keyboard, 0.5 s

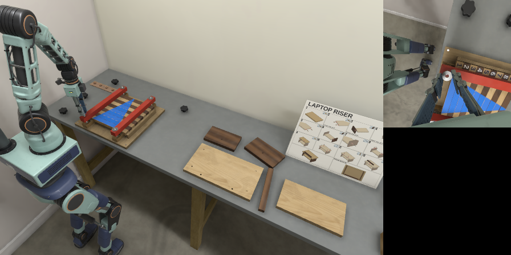R -575 863 1047, 0 100 0, -2 0 100, 27. Base. Camera 991, 1 68 73, 100 -2 0

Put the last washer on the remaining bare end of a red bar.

> f3 x8
